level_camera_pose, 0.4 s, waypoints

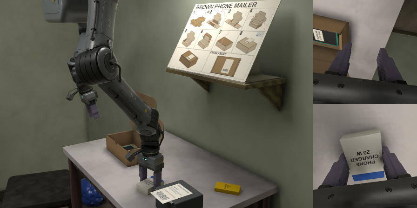R -22 595 1088, 0 100 0, -72 0 69, 61. L -305 454 1512, 26 96 6, -51 8 86, 50. Base. Camera 616, 0 25 97, 100 0 0
R494649522500600500428500569061 L424614628526596506449508586050 B500500500

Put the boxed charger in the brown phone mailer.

R494645522500600500428500569058 L424613628
